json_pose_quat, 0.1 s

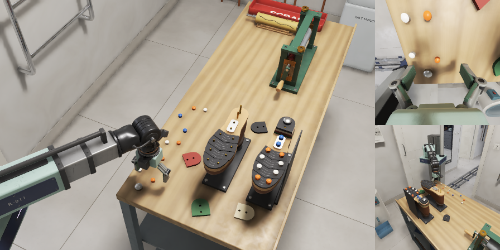R 501 365 44, 0 0 -100, 95 -31 0, 96. Base. Camera 740 -410 1210, -10 65 -75, 99 13 -1
{"arm": {"position": [0.501, 0.365, 0.044], "rotation": [0.000, 0.810, 0.586, 0.001], "gripper": 0.096}, "base": [0.000, 0.000, 0.000]}

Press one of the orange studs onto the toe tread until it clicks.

{"arm": {"position": [0.500, 0.365, 0.042], "rotation": [-0.001, 0.810, 0.586, 0.001]}}
